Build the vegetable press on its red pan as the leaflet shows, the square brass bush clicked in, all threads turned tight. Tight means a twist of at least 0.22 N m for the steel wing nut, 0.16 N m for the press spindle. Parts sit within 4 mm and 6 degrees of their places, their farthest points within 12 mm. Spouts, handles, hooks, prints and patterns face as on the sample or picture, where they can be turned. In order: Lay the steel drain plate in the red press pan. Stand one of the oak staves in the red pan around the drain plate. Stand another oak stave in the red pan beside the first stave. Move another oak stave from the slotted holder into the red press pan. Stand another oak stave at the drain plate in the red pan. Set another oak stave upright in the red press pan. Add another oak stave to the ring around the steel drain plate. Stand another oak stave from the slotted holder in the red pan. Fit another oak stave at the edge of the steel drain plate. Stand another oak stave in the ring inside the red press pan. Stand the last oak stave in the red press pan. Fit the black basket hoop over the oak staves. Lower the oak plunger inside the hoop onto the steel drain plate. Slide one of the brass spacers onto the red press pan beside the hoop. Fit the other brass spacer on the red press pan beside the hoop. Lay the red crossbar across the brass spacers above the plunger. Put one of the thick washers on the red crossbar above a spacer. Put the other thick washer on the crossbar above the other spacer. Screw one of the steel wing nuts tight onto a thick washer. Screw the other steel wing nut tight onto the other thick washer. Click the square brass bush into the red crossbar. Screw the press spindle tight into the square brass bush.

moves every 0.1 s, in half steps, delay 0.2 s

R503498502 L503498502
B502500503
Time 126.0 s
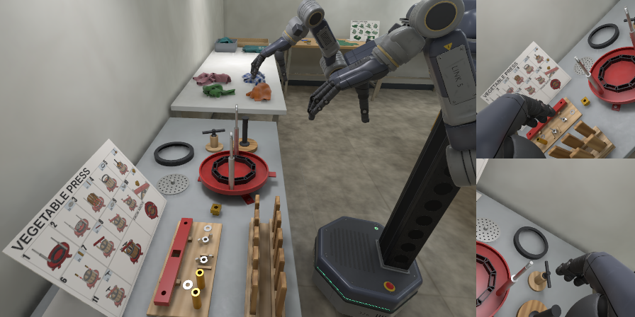C534 R529570487500600500403500526096t515488623i521606624m504606625r487607622l472604602e599567522 L559564388500600500596500473096t515512623i521394624m504394625r487393622l472396602e622574356

B509499512
B517498524
B526497536
B534497546
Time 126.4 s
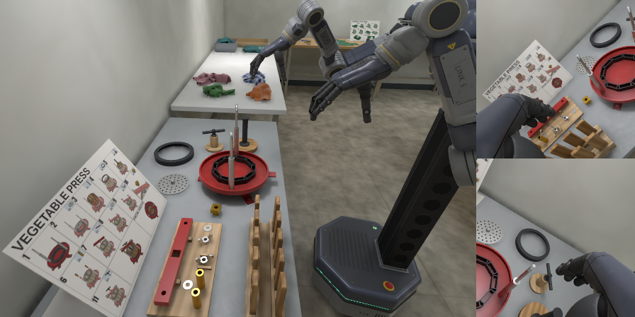C534 R527569484500600500403500524096t515488623i521606624m504606625r487607622l472604602e597567522 L560563386500600500597500476096t515512623i521394624m504394625r487393622l472396602e622574356

B541497556
B546496564
B550496570
B553497574
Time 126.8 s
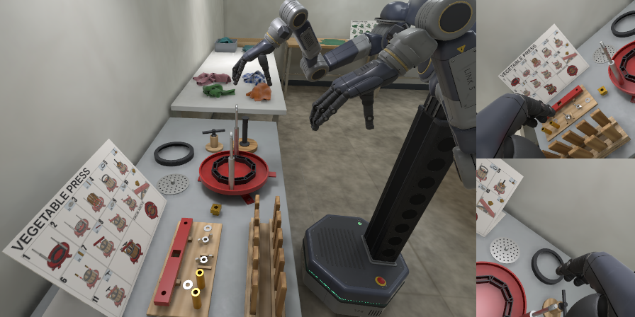C534 R510570467500600500400500509096t515488623i521606624m504606625r487607622l472604602e577567515 L557564375500600500600500491096t515512623i521394624m504394625r487393622l472396602e624574354

B554497576
B555496577
B554496576
B552497572
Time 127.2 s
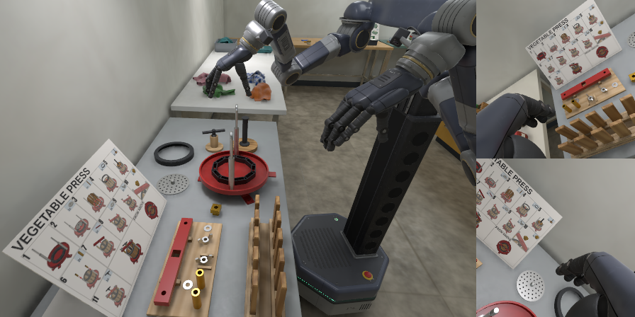C534 R492570436500600500401500486096t515488623i521606624m504606625r487607622l472604602e547567499 L558564358500600500599500513096t515512623i521394624m504394625r487393622l472396602e628574353

B548497566
B543497559
B536497551
B529497541
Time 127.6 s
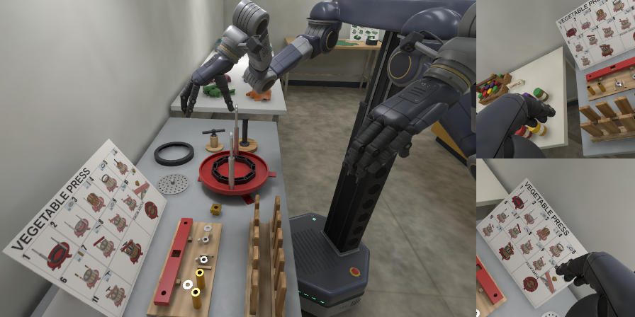C534 R481570404500600500406501466096t515488623i521606624m504606625r487607622l472604602e521567477 L562564341500600500594500534096t515512623i521394624m504394625r487393622l472396602e632574352

B521498530
B513499519
hold
hold
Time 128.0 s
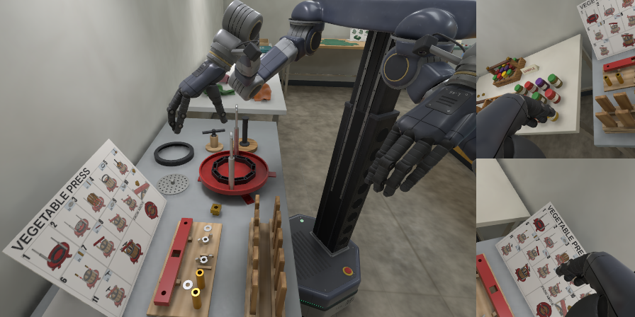C534 R478570386500600500411500455096t515488623i521606624m504606625r487607622l472604602e508567461 L566564333500600500590500544096t515512623i521394624m504394625r487393622l472396602e635574351

hold
hold
hold
hold
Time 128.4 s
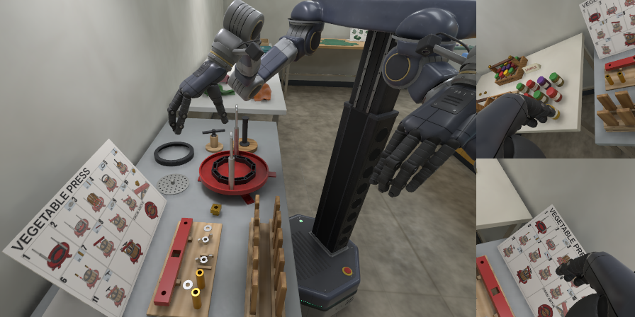C534 R479570386500600500411500455096t515488623i521606624m504606625r487607622l472604602e507567459 L568564333500600500589500545096t515512623i521394624m504394625r487393622l472396602e636574351

hold
hold
hold
hold
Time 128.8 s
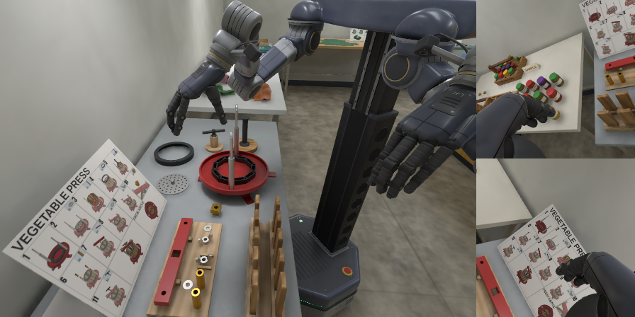C534 R478570386500600500411500455096t515488623i521606624m504606625r487607622l472604602e507567459 L567564333500600500589500545096t515512623i521394624m504394625r487393622l472396602e635574351

hold
Rr500498500
Ri501500500m501500500r500475500l501490505
Ri502500500m502500500r501445484l504460505
Rr502440459l507438484
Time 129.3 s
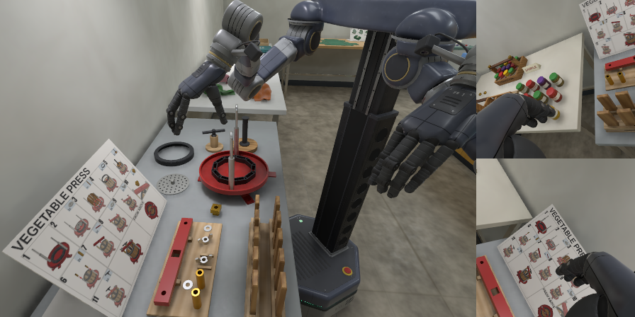C534 R479570386500600500411500455096t515488623i521606624m504606625r487605622l472604602e507567459 L567564333500600500589500545096t515512623i521394624m504394625r487393622l472396602e635574351

Ri502500500r503460446l506447457
Rr501486460l503474455
Rr501498482l500497472
Rr500500495l500500493
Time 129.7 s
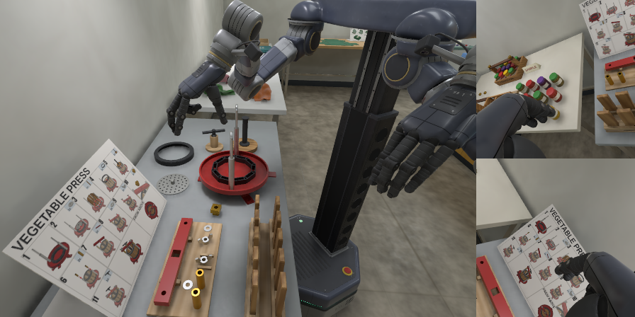C534 R479570386500600500411500455096t515488623i523605624m506606625r490540576l479538578e507567459 L567564333500600500589500545096t515512623i521394624m504394625r487393622l472396602e635574351

R503500507t500505501i500492501m500495500l501500496
R508502524500498500500t500512501i500485501m500488500
R517508547500496500500i500486501m500488500
R528514571500494500500t500513500i500489500m500488500
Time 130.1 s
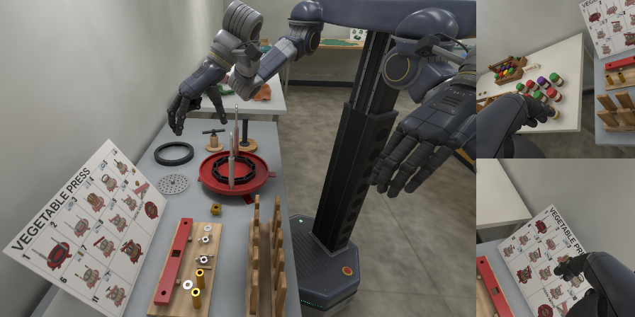C534 R479570386500600500411500455096t515490624i524601625m506604625r490540566l479538561e507567459 L567564333500600500589500545096t515512623i521394624m504394625r487393622l472396602e635574351

R536514586500494500500t500513500i500489500m500488500
R538512585t500514500i500489500m500488500
R535508571t500513500i500489500m501488500e491528542
R534506565500498500500t500512500i500488500m501488500e453488572
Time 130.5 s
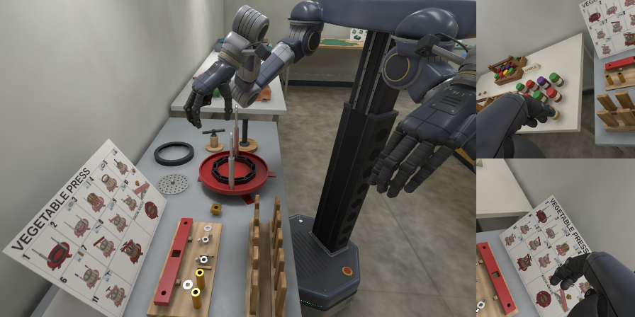C534 R485573402500600500413500451064t515507624i524584626m506588625r490540566l479539560e506577468 L567564333500600500589500545096t515512623i521394624m504394625r487393622l472396602e635574351

R539510579t500510500i500489500m500488500e424458608
R540522596t500509500i500494500m500489500e430452621
R525538600t500502500i500496500m500495500e456472624
R502552595502498497500t500502500m500497500e481490631
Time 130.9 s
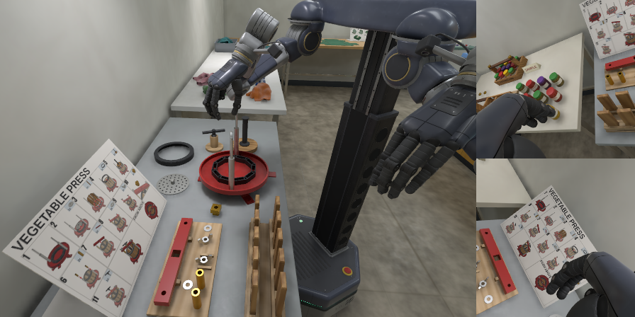C534 R494576420499600499413498450033t515522624i524569626m506571625r490540566l479539560e494574490 L567564333500600500589500545096t515512623i521394624m504394625r487393622l472396602e635574351

R475566577502496497500t500502499i500497499m500498499e503510629
R450574561501496498500t501514497i499492498m499492498r500501498l500501498e527532616
R436576546501494498500t500502500i500499500m500498500r500501500l500501500e540542596
R429574539500492500500t501511498i499495499m500495499r500500499l500501498e548546577
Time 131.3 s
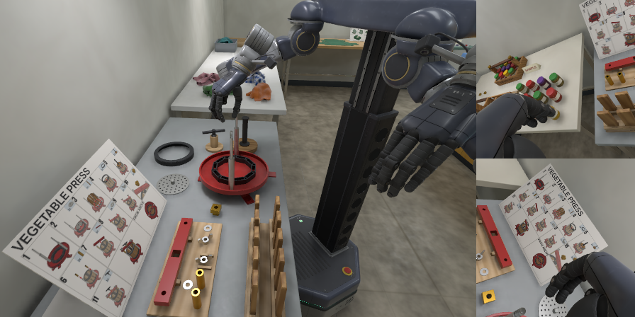C534 R491588435500600500414500449028t515525624i524567625m506568625r490540566l479539560e493574511 L567564333500600500589500545096t515512623i521394624m504394625r487393622l472396602e635574351

R426574533500492500500t499495502i500505501m500504501r500500501l500500501e549548556
R425574527499494502500e545538541
R424576524499494502500r500500501
R422576523499492502500
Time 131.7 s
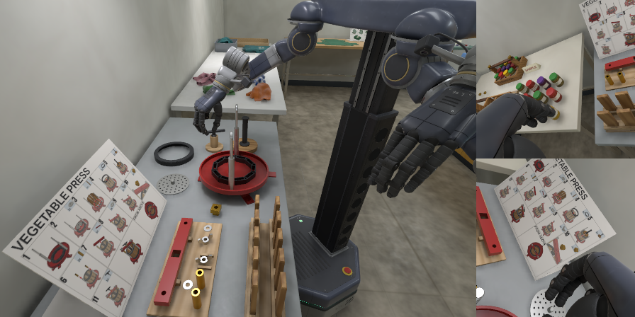C534 R475604443501600500417501444019t515531624i523565625m506565625r490540565l479540559e502584529 L567564333500600500589500545096t515512623i521394624m504394625r487393622l472396602e635574351

R424576521500492500500
R426578518500494500500
R429580518499494502500e504504498
R431580514499492502500
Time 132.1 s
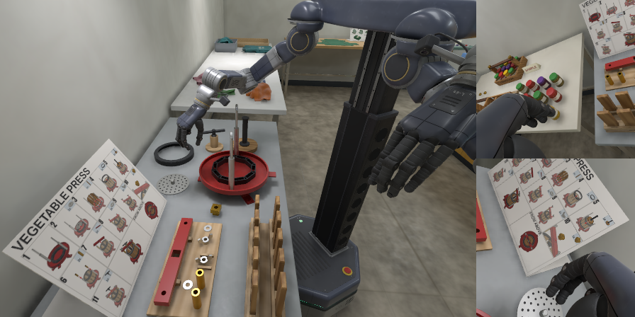C534 R456624448501600500420501439026t515526625i523568625m506568625r490540566l479539560e509589534 L567564333500600500589500545096t515512623i521394624m504394625r487393622l472396602e635574351

R436578513499494502500
R446576510499496502500
R456568509499496502500
R465560506499496502500
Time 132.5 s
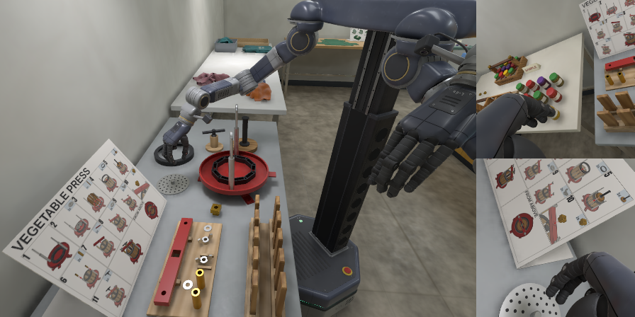C534 R444639451500600500423500436026t515526625i523568625m506568625r490540566l479539560e509589532 L567564333500600500589500545096t515512623i521394624m504394625r487393622l472396602e635574351

R477550502
R487542501e493500486
R494530501
R499518502500500500500
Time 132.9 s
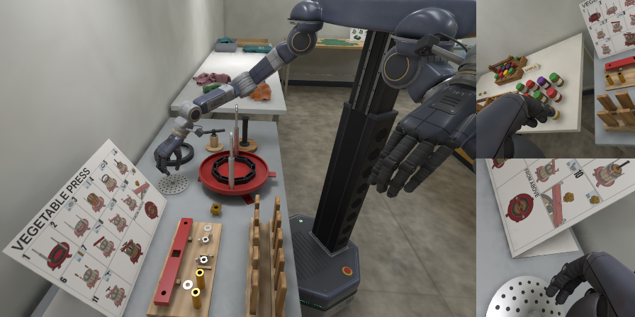C534 R436653452500600500425500434026t515526625i523568625m506568625r490540566l479539560e507591527 L567564333500600500589500545096t515512623i521394624m504394625r487393622l472396602e635574351

R502508501
hold
hold
hold
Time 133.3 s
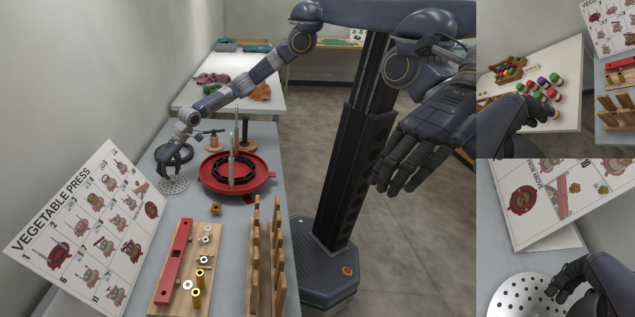C534 R436656452500600500425500434026t515526625i523568625m506568625r490540566l479539560e507591526 L567564333500600500589500545096t515512623i521394624m504394625r487393622l472396602e635574351

hold
hold
R501498503
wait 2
R502512501
R502528501
R502534501500498500500
R501530503t500506500i500496500m500496500
